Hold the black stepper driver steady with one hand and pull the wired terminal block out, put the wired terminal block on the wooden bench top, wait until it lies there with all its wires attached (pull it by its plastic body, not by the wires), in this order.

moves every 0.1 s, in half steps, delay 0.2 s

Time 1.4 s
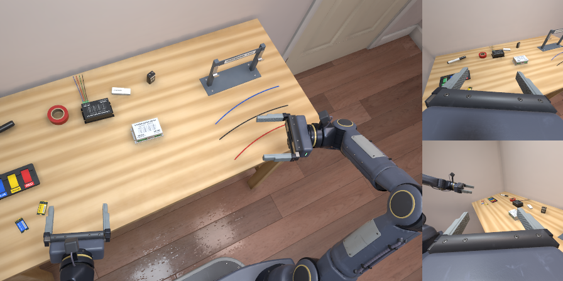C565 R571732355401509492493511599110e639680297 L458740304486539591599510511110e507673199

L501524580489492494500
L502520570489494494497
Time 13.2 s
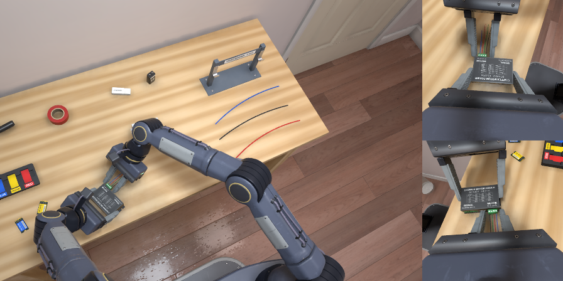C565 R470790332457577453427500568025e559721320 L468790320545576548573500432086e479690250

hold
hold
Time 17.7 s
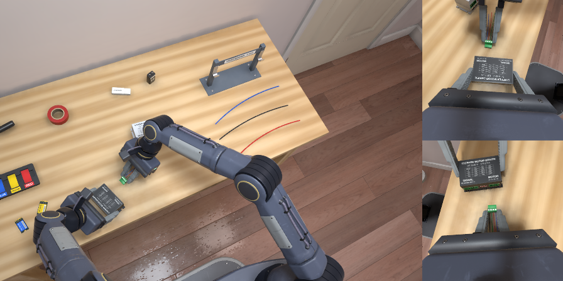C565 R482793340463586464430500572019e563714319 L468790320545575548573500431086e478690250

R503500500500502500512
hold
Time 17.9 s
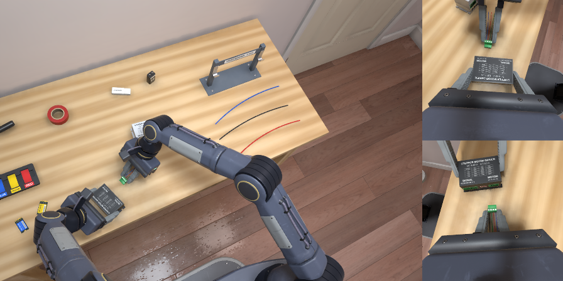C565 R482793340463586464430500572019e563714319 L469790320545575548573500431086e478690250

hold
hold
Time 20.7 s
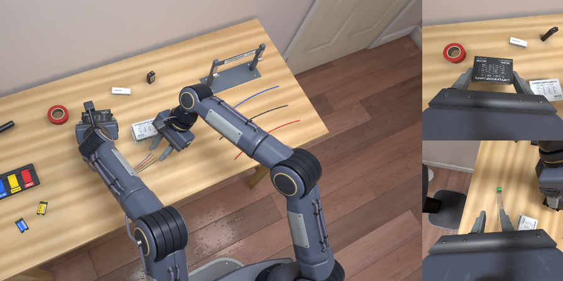C565 R503764350463586464431500572031e581698318 L457781381485576563597499524086e508705286

L494532531
L497528518
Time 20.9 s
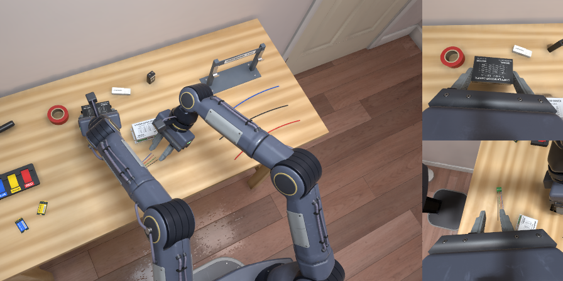C565 R503764350463586464431500572031e581698318 L456783389479577561595500533086e511714291

L498518506
L500512500
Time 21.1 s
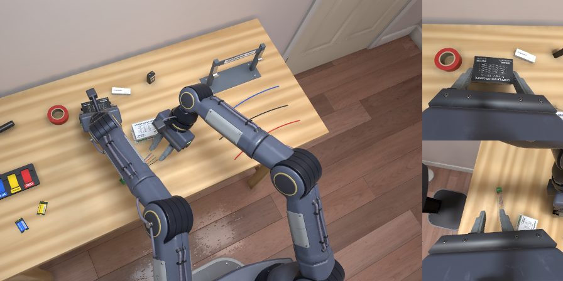C565 R503764350463586464431500572031e581698318 L455787393477577560593500536086e511720295

L501504498
hold
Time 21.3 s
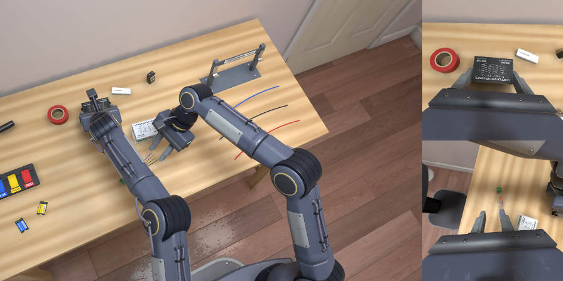C565 R503764350463586464431500572031e581698318 L454789394477577560593500536086e510723295

hold
hold
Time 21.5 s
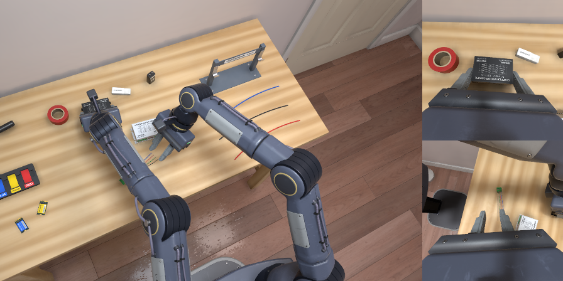C565 R503764350463586464431500572031e581698318 L454790394477576560594500535086e510723296

hold
hold
R500500497
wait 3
L500500497500500500521
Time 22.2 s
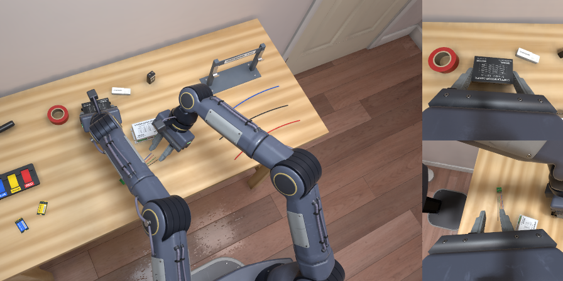C565 R503764350463586464431500572031e581698318 L454790394477576561594500535086e510723296

hold
hold
R501498498
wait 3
L501500498
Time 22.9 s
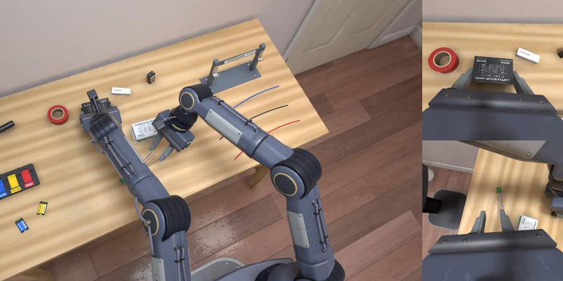C565 R503764350463586464431500572031e581698318 L454790394477576561594500535086e510723295

hold
hold
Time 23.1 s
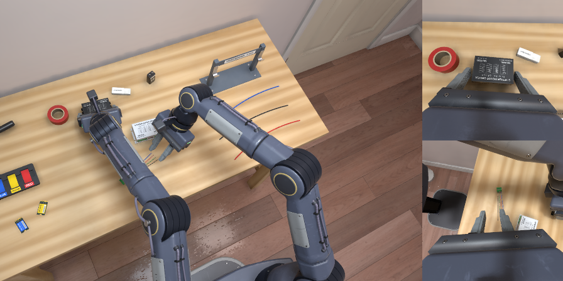C565 R503764350463586464431500572031e581698318 L454791394477576560594500535106e510723296

L502492497
L503484492
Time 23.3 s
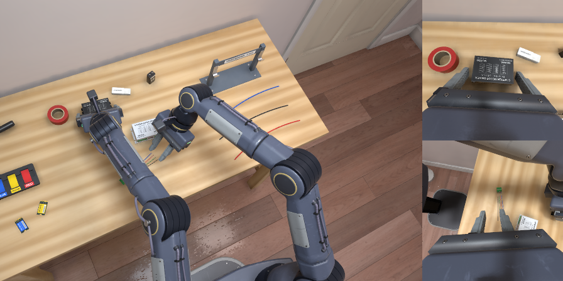C565 R503764350463586464431500572031e581698318 L454791394477576560594500535107e510723296

L507468485
L510450475
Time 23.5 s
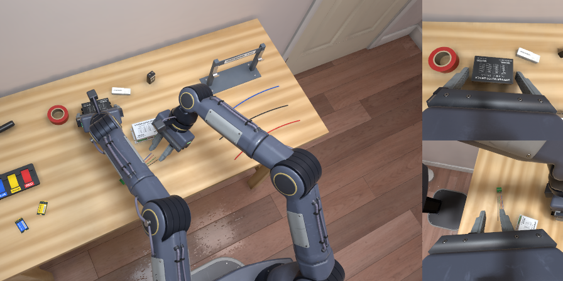C565 R503764350463586464431500572031e581698318 L454790394477576560594500535107e510723295

L512436469
L512430469
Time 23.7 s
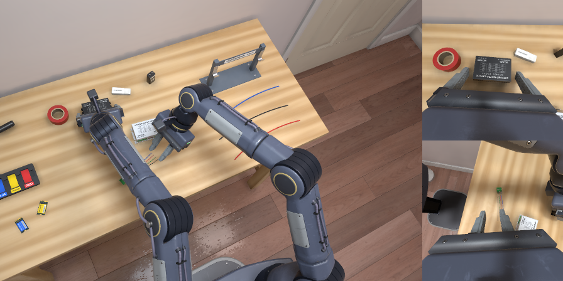C565 R503764350463586464431500572031e581698318 L455786392477576561594500535107e511720294

L509434472
L510440475
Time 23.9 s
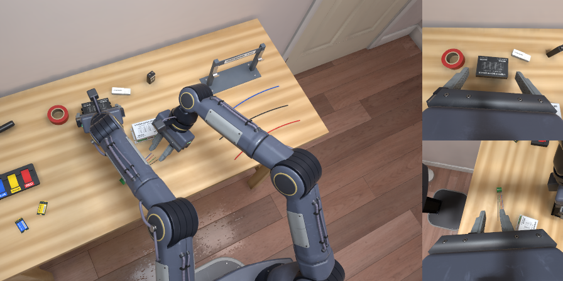C565 R503764350463586464431500572031e581698318 L456781389477576561594500535107e513713291

L508452481
L505468486
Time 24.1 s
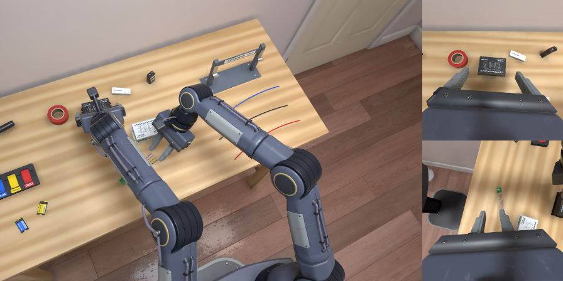C565 R503764350463586464431500572031e581698318 L457773386477576561594500535107e515708289

L502484491
L502492497
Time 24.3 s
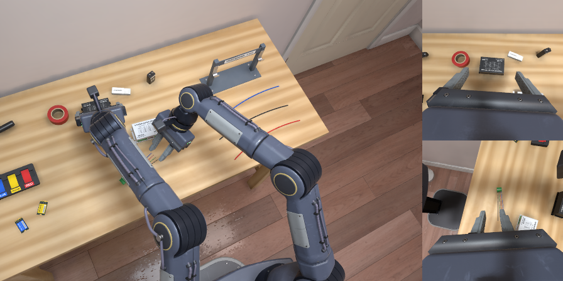C565 R503764350463586464431500572031e581698318 L458767384477576561594500535107e516704286

hold
hold
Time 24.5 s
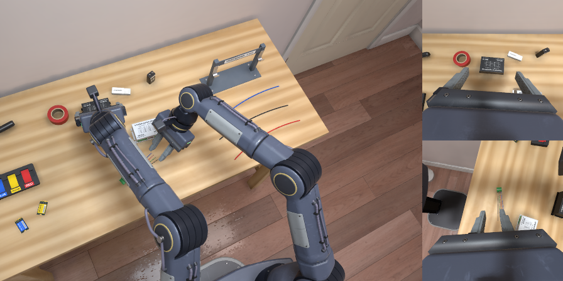C565 R503764350463586464431500572031e581698318 L458766383477576560594500535107e516703285

hold
hold
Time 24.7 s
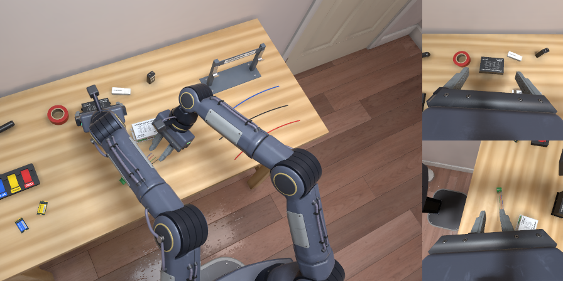C565 R503764350463586464431500572031e581698318 L458766383477576560594500535107e517703285

hold
L500498497
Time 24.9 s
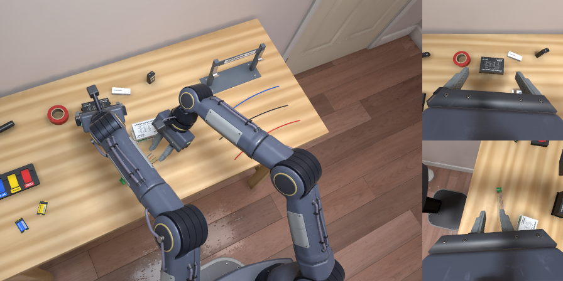C565 R503764350463586464431500572031e581698318 L458766383477576560594500535107e517703285

hold
hold
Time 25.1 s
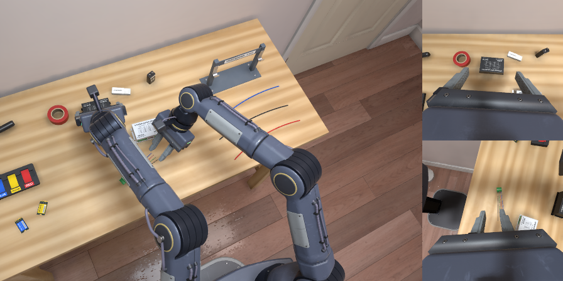C565 R503764350463586464431500572031e581698318 L458766383477576560594500535107e517703285

hold
hold
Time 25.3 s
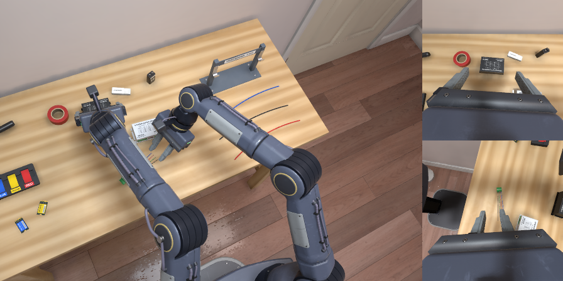C565 R503764350463586464431500572031e581698318 L458766383477576560594500535107e516703285

hold
hold
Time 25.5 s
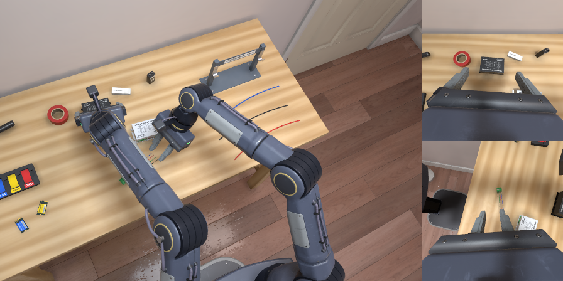C565 R503764350463586464431500572031e581698318 L458766383477576560594500535107e516703285

hold
hold
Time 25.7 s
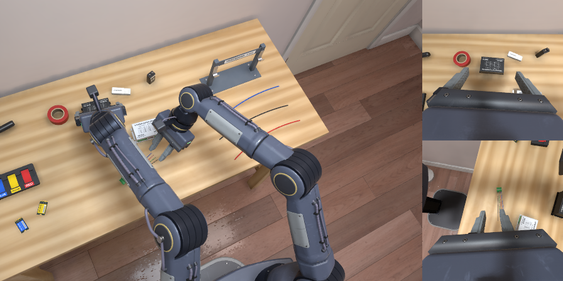C565 R503764350463586464431500572031e581698318 L458766383477576560594500535107e516703285

hold
hold
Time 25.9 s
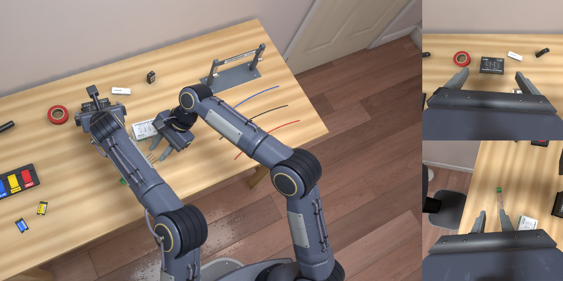C565 R503764350463586464431500572031e581698318 L458766383477576560594500535107e516703285

hold
hold
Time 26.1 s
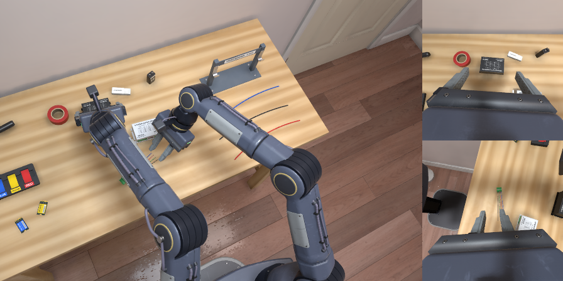C565 R503764350463586464431500572031e581698318 L458766383477576560594500535107e516703285

hold
hold
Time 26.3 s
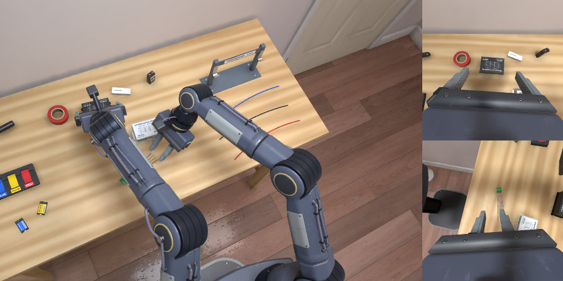C565 R503764350463586464431500572031e581698318 L458766383477576560594500535107e516703285

hold
hold
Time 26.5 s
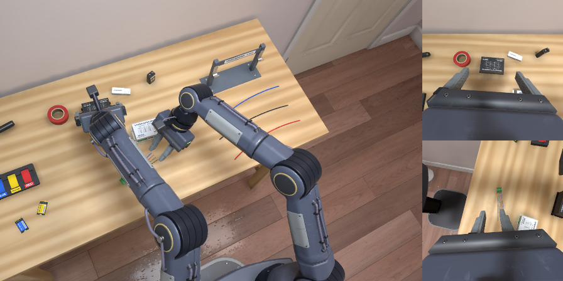C565 R503764350463586464431500572031e581698318 L458766383477576560594500535107e516703285

done
